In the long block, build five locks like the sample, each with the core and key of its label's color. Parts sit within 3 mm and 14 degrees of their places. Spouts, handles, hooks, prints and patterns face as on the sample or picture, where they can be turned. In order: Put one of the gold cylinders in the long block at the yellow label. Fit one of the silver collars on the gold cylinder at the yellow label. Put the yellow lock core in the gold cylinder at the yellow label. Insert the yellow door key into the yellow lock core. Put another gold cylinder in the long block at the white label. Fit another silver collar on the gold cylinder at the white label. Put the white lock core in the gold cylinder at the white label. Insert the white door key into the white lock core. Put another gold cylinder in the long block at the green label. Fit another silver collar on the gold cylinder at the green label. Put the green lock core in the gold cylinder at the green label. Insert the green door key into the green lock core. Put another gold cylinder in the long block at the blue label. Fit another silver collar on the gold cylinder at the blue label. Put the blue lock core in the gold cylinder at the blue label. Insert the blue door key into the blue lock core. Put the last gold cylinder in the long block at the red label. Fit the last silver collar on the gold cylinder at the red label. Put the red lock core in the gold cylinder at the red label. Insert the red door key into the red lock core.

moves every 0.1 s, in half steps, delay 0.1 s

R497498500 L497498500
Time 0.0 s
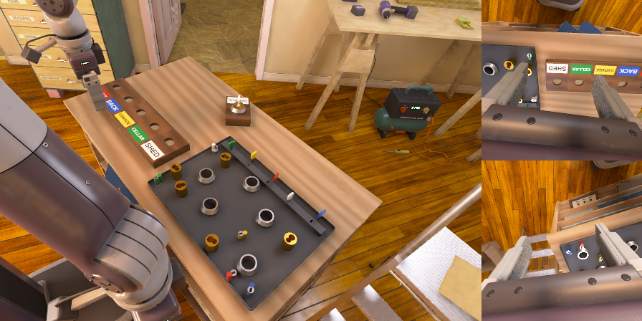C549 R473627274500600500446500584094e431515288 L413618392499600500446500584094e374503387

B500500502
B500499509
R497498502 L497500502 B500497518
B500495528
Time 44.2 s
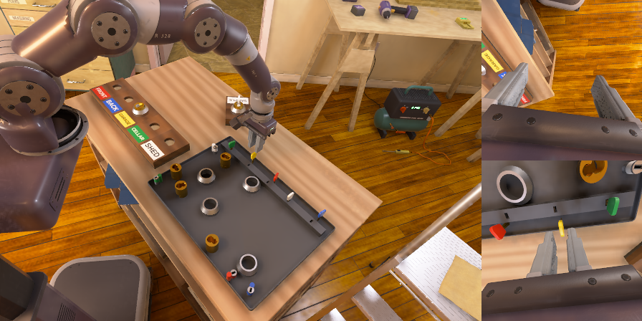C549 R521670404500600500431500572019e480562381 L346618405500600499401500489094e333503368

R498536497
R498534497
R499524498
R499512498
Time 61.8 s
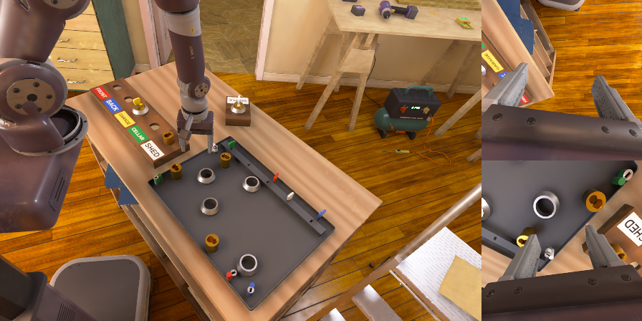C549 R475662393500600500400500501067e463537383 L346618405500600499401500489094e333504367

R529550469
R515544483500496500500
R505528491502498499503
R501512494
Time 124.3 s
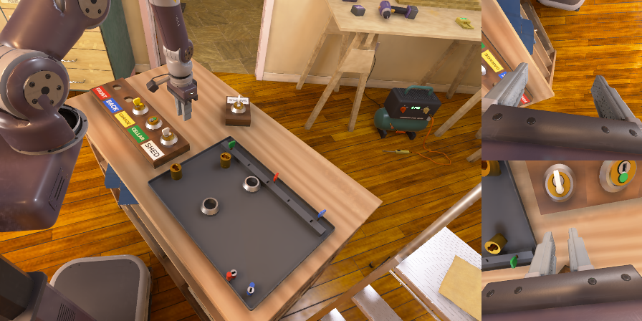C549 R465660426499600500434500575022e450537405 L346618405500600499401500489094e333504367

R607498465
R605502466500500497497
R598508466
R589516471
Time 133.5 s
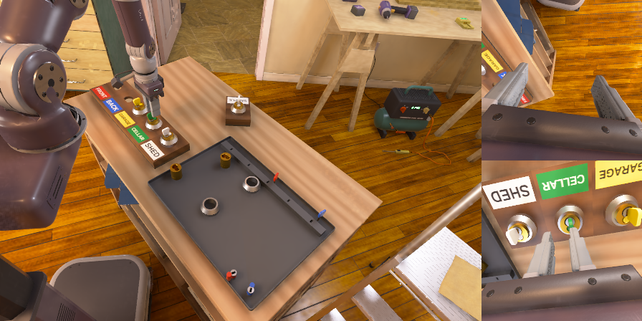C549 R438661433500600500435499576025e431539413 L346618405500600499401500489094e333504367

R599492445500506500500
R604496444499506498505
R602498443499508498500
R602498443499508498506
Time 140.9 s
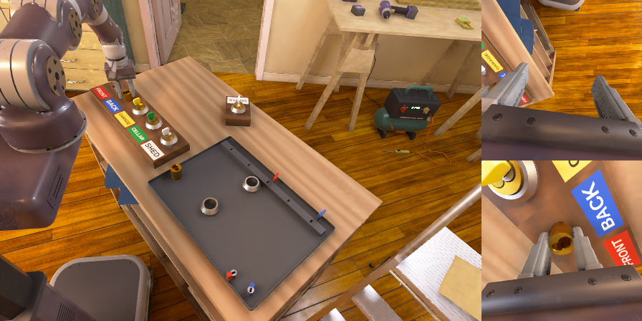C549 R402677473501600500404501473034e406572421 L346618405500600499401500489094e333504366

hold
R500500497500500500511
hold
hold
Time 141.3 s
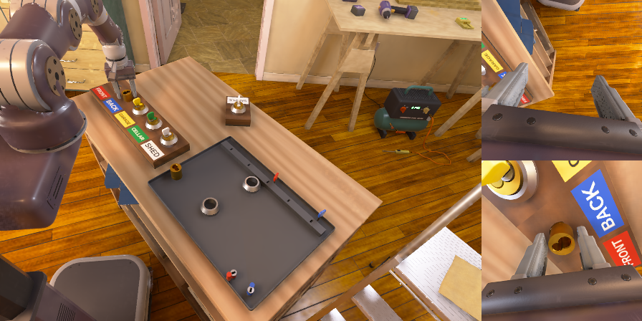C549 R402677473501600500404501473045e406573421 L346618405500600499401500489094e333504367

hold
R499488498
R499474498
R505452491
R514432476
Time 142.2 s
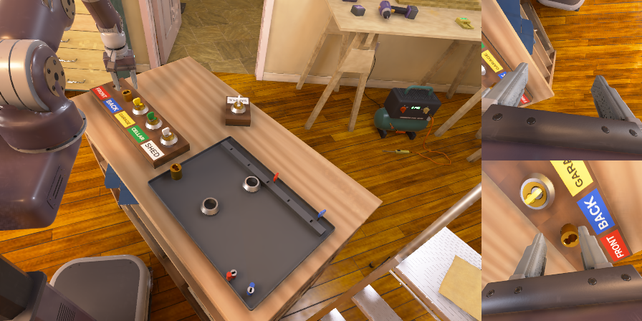C549 R408662464501600501403501474048e410551419 L346618405500600499401500489094e333504367

R570490405497506500504
R570496405497506500500
R569498403
R570498402499506498500
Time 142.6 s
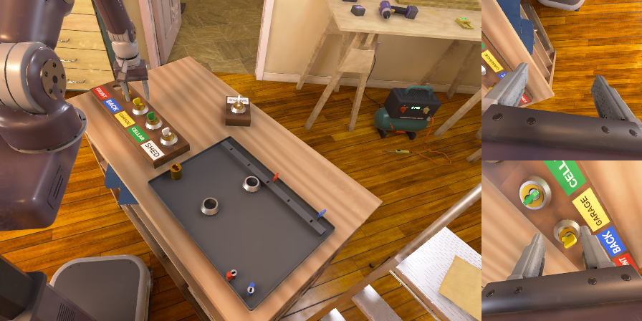C549 R423660445500600501402500478052e420540414 L346618405500600499401500489094e333504367

R570498402500506500504e562476482 Le499500498
R570500402500506500500
R569500403499506498500
R570500405499506498500
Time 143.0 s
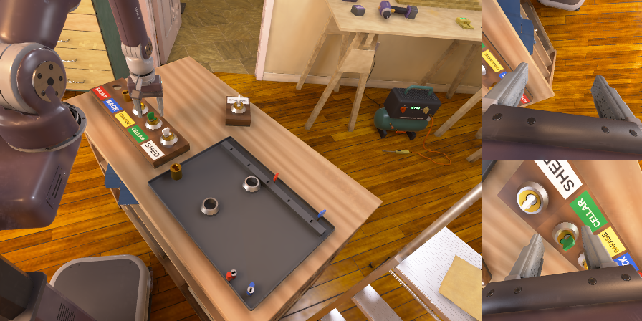C549 R437660425500600501402500482056e433534410 L346618405500600499401500489094e333504366

R569498406497506500504e565496437 Le501500502
R570496405
R570496405499504498500
R571494406499506498500
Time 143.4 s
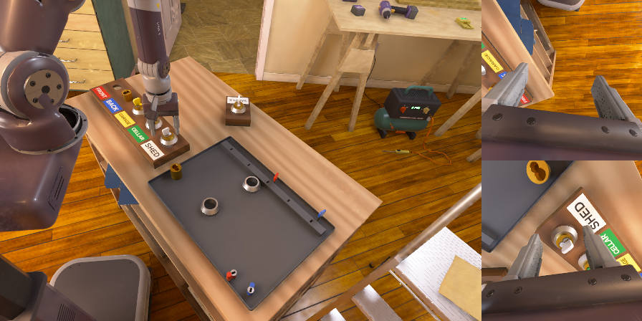C549 R452660406500600500401500485060e447534398 L346618405500600499401500489094e333504367

R571496406499506498505
R571496406499506498500
R571498406499506498500
R571498406499506498500
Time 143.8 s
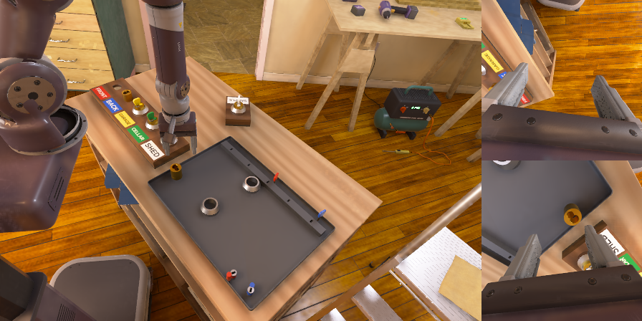C549 R466660386500600501401500489065e460533381 L346618405500600499401500489094e333504367

R568504409499506498504
R565512414
R558526424497504500500
R547542440
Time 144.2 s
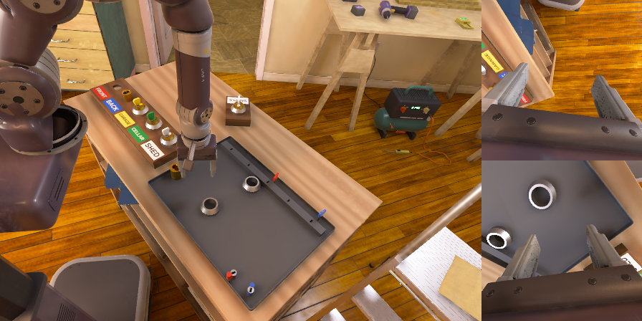C549 R480662368500600501400500493069e473535364 L346618405500600499401500489094e333504367

R534550459
R518544478499502498500
R507530489
hold
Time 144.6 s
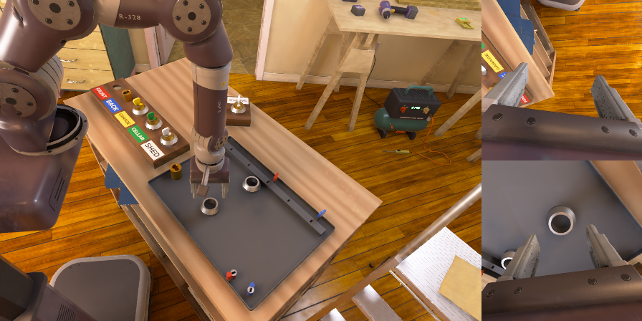C549 R487671358499600501400499494069e480545357 L347618405500600499401500489094e333504367

hold
R500498500
hold
R498504501
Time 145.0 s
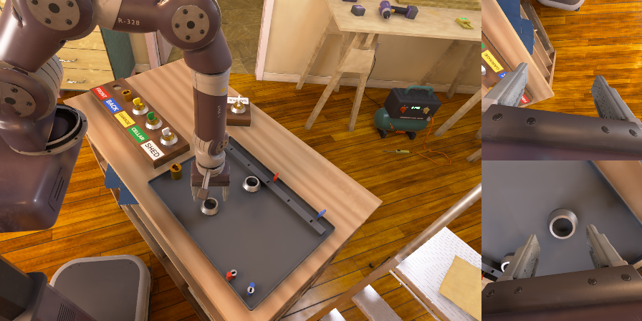C549 R487673358500600500400500495069e479546357 L346618405500600499401500489094e333504367

R497512500
R497524500
R497538500
R496544501
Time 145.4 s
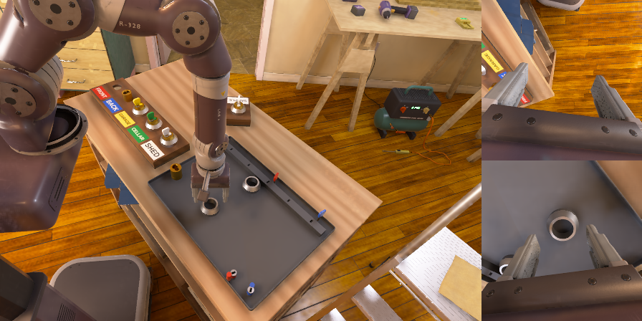C549 R487676358500600500400500495069e479549357 L346618405500600499401500489094e333504367

R498542501
R498534501
R499526498
R499516498500500497500
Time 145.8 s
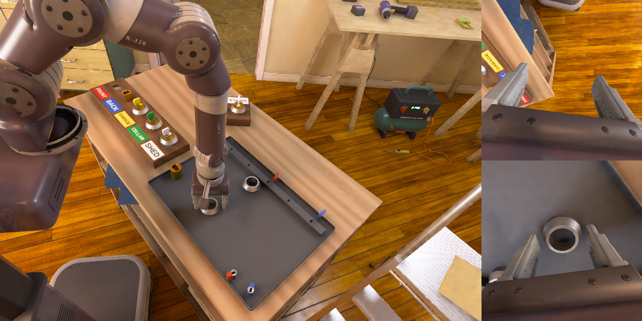C549 R487685359499600500400499495069e479558357 L346618405500600499401500489094e333504367

hold
hold
hold
R499498498500500500476
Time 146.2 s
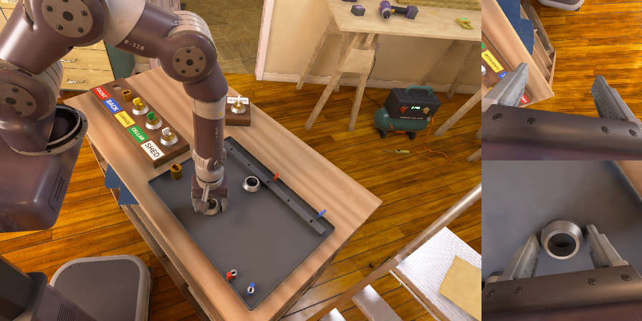C549 R487687359500600500400500495069e478561357 L346618405500600499401500489094e333504367

hold
hold
hold
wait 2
R500484500
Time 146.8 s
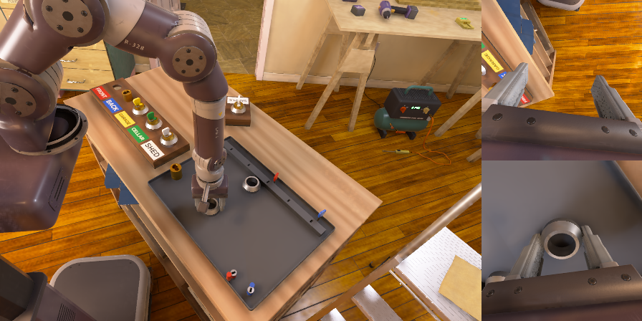C549 R487687359500600500400500495056e478561357 L346618405500600499401500489094e333504367

R498466501
R495436504
R489412511
R475404527500502500500
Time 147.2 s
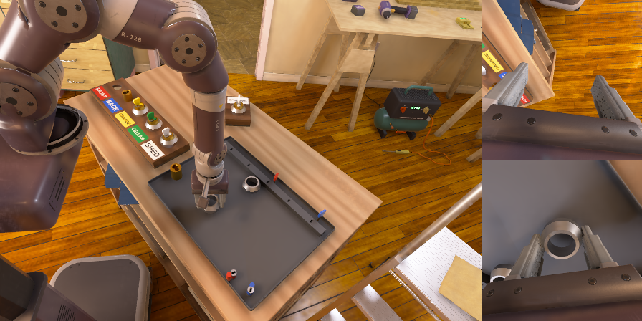C549 R487681359501600500400501495056e477554357 L347618405500600499401500489094e333504367

R462412545500504500500
R448432563501504502500
R439450575501504502500
R433472583501506502500
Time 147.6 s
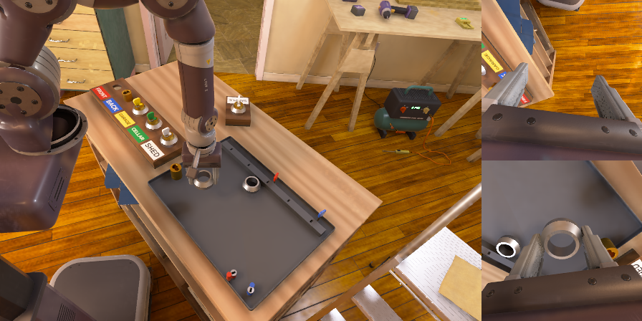C549 R481663368501600500400501497056e470537365 L346618405500600499401500489094e333504367

R430486585501506502500
R429496588501504502500
R428500587501506502500
R427502588501506502500
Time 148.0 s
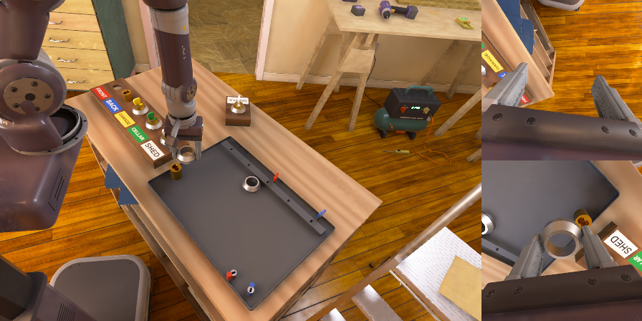C549 R467659386501600499400501501056e458533379 L346618405500600499401500489094e333504367

R430500585503506500500
R428500584503504500500e450502582 Le498500501
R427500585503506500500e447502582 Le499500498
R428500587500506500500e442506568
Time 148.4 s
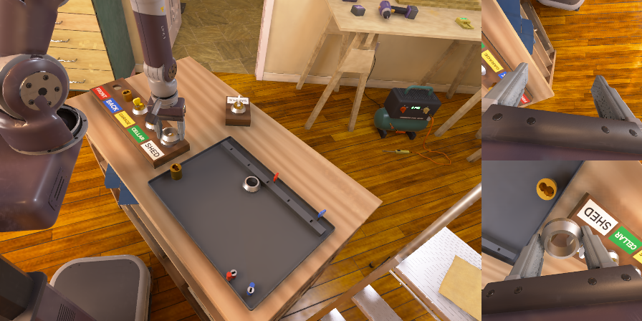C549 R454659405501600500400501505056e447533395 L346618405500600499401500489094e333504367

R430502585500506500500e435510550
R428500587503506500500e434512539
R428498587503506500500e439516535
R429496588501506502500
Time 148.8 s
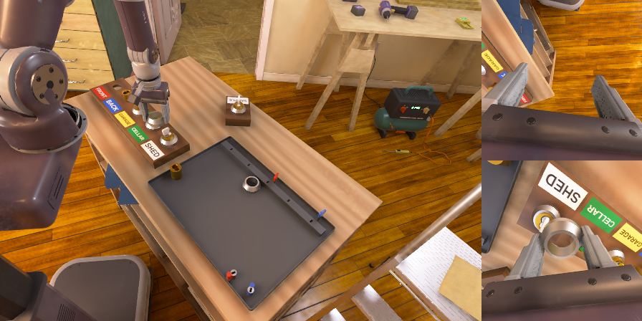C549 R439660423501600500401501510056e433535406 L346618406500600499401500489094e333504366

R431496590501504502500
R431498590501504502500
R431498590503506500500
R432498589503506500500
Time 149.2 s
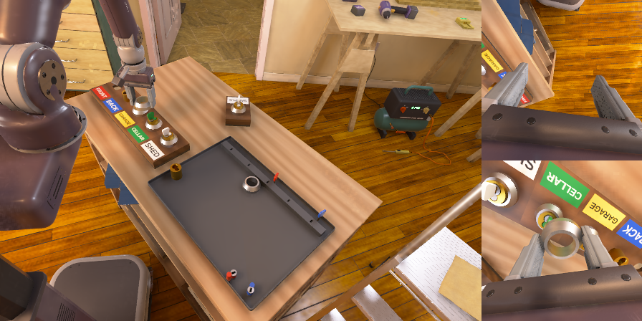C549 R427659439501600499401501513056e422539412 L346618405500600499401500489094e333504366

R434498587503506500500
R436502583501506502500
R438510579501504502500
R446524570503504500500
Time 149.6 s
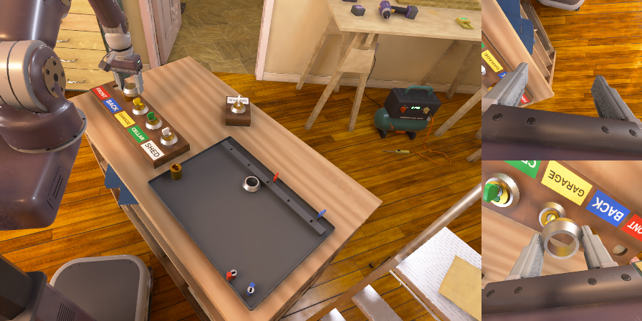C549 R412660460501600499402501518056e412548417 L346618405500600499401500489094e333504366

R456534557503504500500
R471538535
R487532515
R495518504
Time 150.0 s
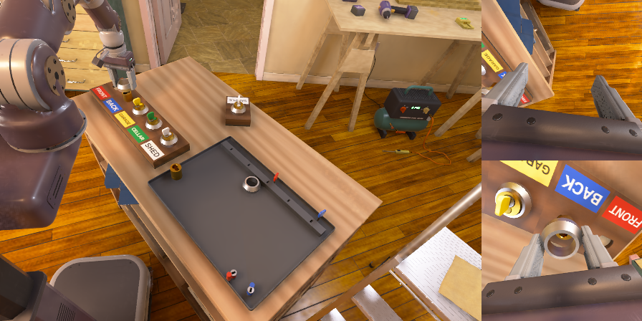C549 R403667472501600499402501521056e407563420 L346618406500600499401500489094e333504366

hold
hold
hold
R499498498
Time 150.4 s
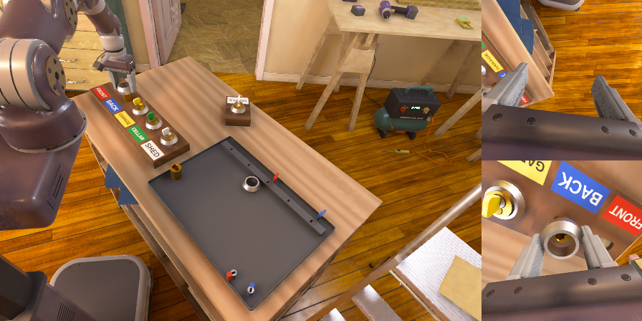C549 R402669473500600500402500521056e407565421 L346618405500600499401500489094e333504366

R499500498
R499504498
R499506498
R499508498
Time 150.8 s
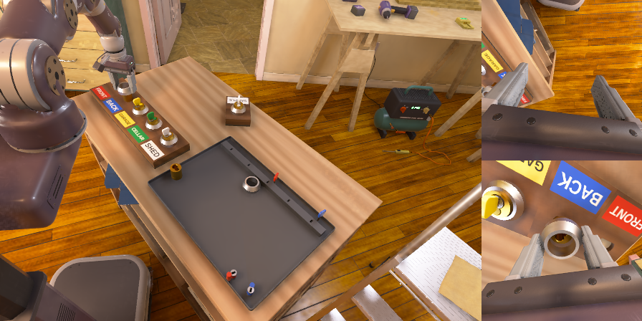C549 R402670473500600500402500521056e407566421 L346618405500600499401500489094e333504366

R499506498
R500506497
R500508497
R500508497
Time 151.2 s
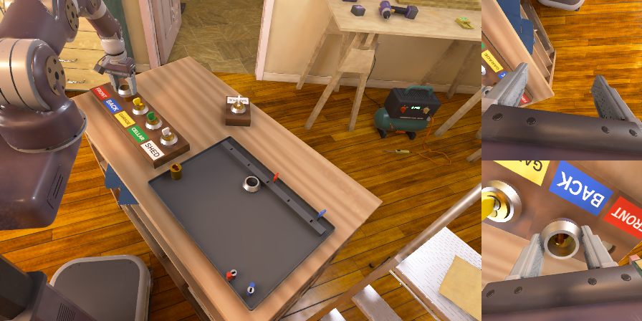C549 R402673473500600500402500521056e407569421 L346618405500600499401500489094e333504366

R499506498
R499506498
R500508497
R500508497
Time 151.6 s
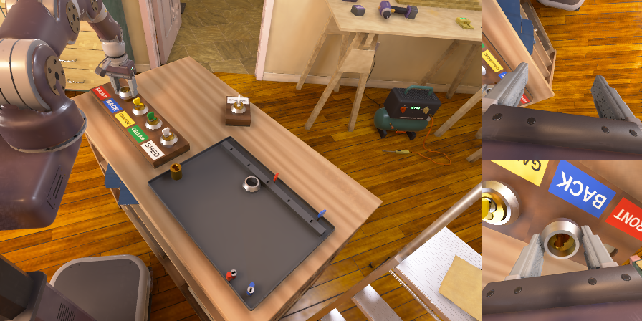C549 R402675473500600500402500521056e407571421 L346618405500600499401500489094e333504366

R499506498
R499506498
R500506497
R500508497
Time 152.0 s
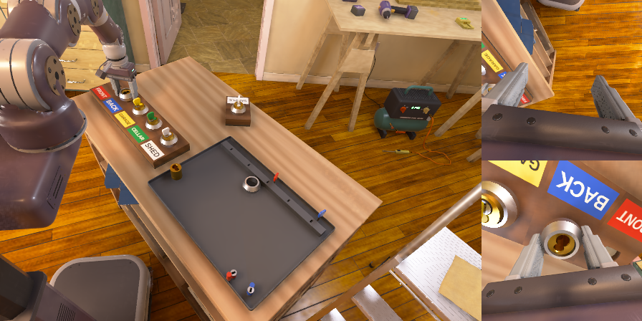C549 R402677473500600500402500521056e407573421 L346618405500600499401500489094e333504366

R499506498
R499506498
R500506497
R500506497
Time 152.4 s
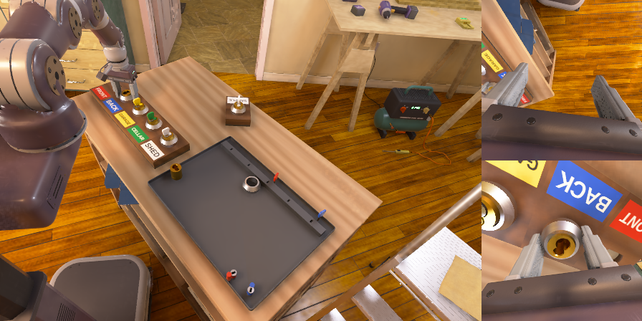C549 R402679473500600500402500521056e407576421 L346618405500600499401500489094e333504366

hold
hold
hold
R500502497499500498511
hold
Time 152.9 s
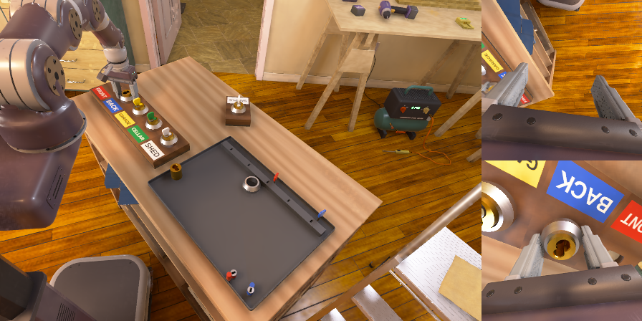C549 R402680473500600500402500521056e407577421 L346618405500600499401500489094e333504366

hold
hold
R499488498
R499474498
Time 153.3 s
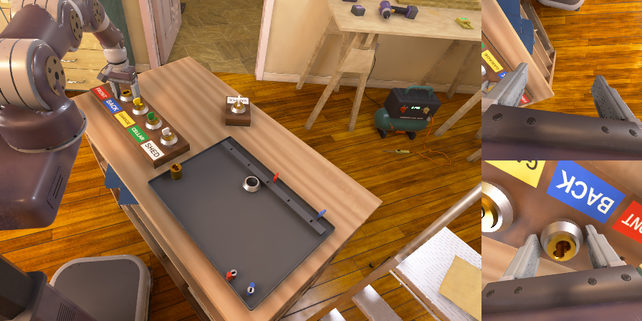C549 R402680473501600500402501521067e407577420 L346618406500600499401500489094e333504366

R499454496
R502432493
R514424476500500500497
R534430446
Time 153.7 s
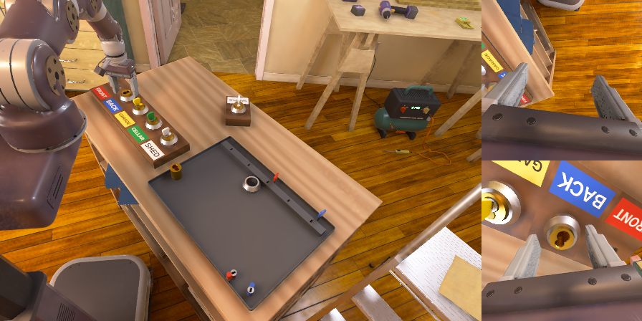C549 R402672473501600500402501521067e406568421 L346618405500600499401500489094e333504366

R548446422498502501497
R558466409
R562484404
R564494400499502498500
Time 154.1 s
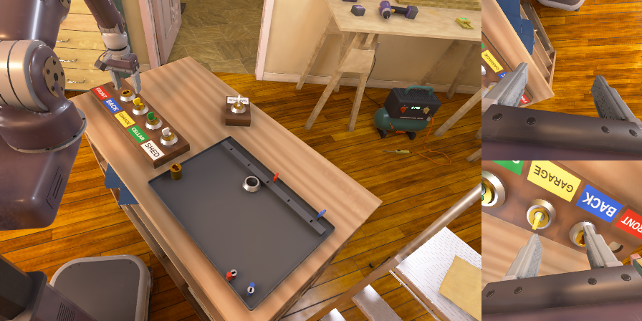C549 R411661459500600501402500521063e412547417 L346618405500600499401500489094e333504366

R562496401499504498496
R562498401
R562498401
R564500400497502500500
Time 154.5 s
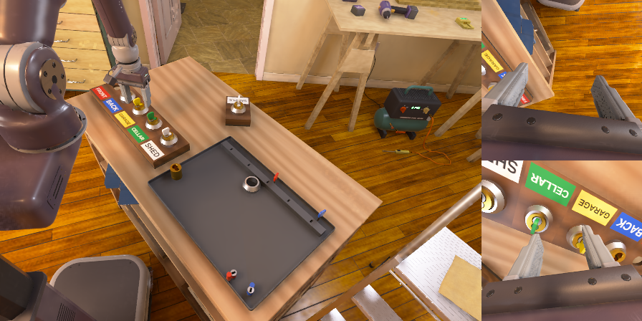C549 R424660439500600501403500523059e421538411 L346618405500600499401500489094e333504366

R563500402497502500495
R563498402499502498500
R562498401
R562498401500502500500
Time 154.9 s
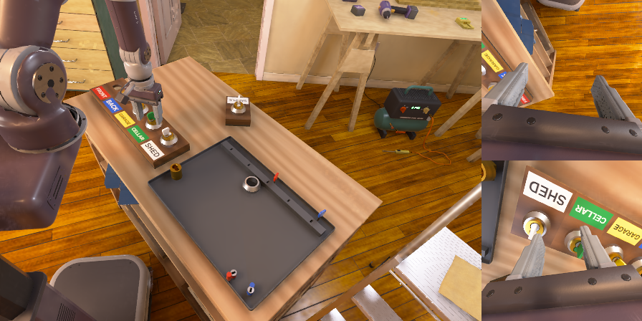C549 R438660419500600500403500524054e433534405 L346618405500600499401500489094e333504366

R563498402500502500496
R563498402499502498500
R563496402
R563496402497502500500
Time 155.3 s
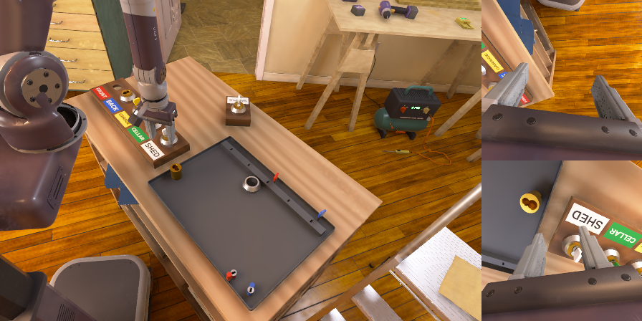C549 R450660398500600501403500525050e446533391 L346618405500600499401500489094e333504367

R565496401497504500495
R566498403
R566498403
R565496401498502497500
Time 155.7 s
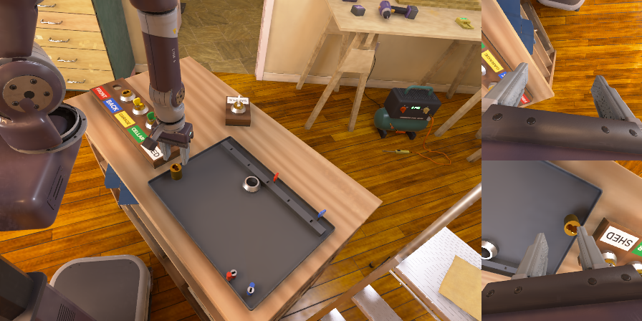C549 R462660381499600501404499527045e458533374 L346618405500600499401500489094e333504367

R565496401498502497496
R563496402
R564498400497502500497
R565498401
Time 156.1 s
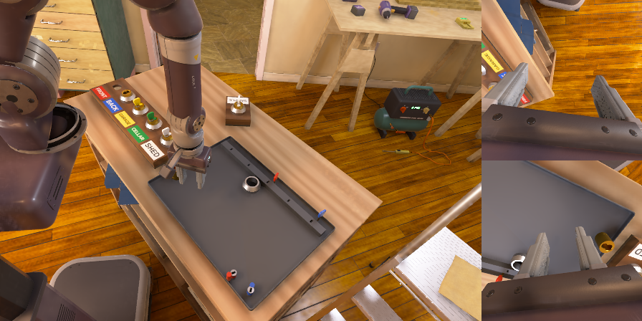C549 R477660358500600501404500527041e468533356 L346618405500600499401500489094e333504367

R563498405499502498500
R558496412499502498500
R551496422
R530498451
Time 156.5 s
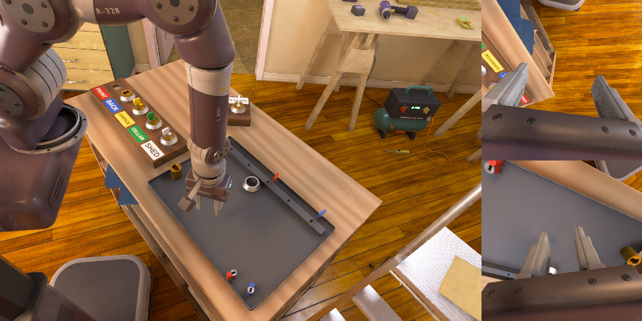C549 R489660339500600501404499529038e481533339 L347618405500600499401500489094e333504367

R512498480497502500497
R505496496499502498497
R501498502499500498500
hold
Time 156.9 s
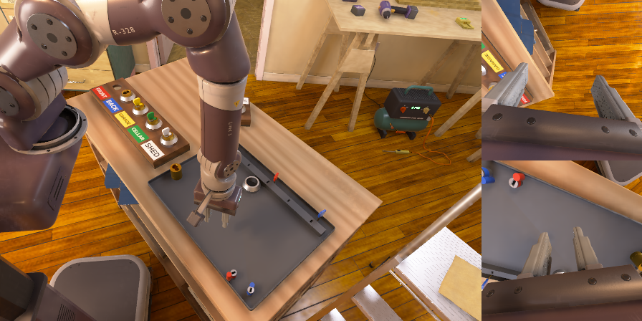C549 R493660333500600501405500530035e485533334 L346618405500600499401500489094e333504367

hold
R499498498
hold
hold
Re488502501
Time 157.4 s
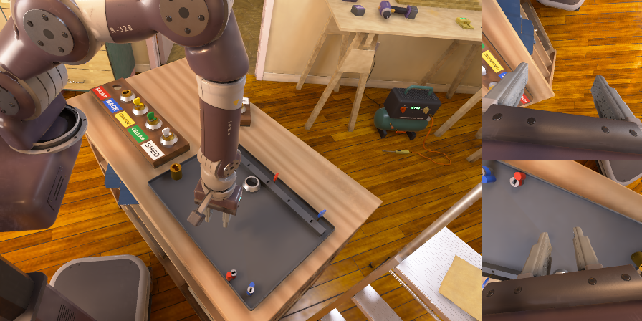C549 R493660333500600500404500529035e484533334 L347618405500600499401500489094e333504367

R504498492e485504497 Le501500502
R525498457e487508470 Le502500503
R548496425503502500497
R561496406503502500500
